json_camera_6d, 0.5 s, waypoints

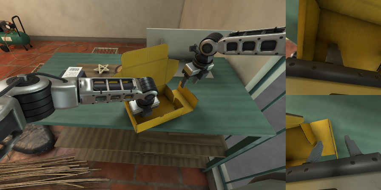R 219 -56 596, -6 55 83, 91 -31 27, 60. L -3 89 580, -7 52 85, 91 -31 27, 0. Base. Head -12 49. Camera 1330, 0 -66 -75
{"right": {"position": [0.219, -0.056, 0.596], "rotation": [-0.409, -0.774, 0.484, 0.910, -0.309, 0.275], "gripper": 0.060}, "left": {"position": [-0.003, 0.089, 0.580], "rotation": [-0.404, -0.794, 0.453, 0.912, -0.310, 0.270], "gripper": 0.000}, "base": [0.000, 0.000, 0.000], "head": [-0.208, 0.849]}

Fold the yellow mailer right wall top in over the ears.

{"right": {"position": [0.220, -0.021, 0.625], "rotation": [-0.393, -0.779, 0.488, 0.917, -0.298, 0.263], "gripper": 0.055}, "left": {"position": [-0.003, 0.093, 0.585], "rotation": [-0.405, -0.794, 0.454, 0.912, -0.310, 0.270], "gripper": 0.000}, "base": [0.000, 0.000, 0.000], "head": [-0.208, 0.849]}
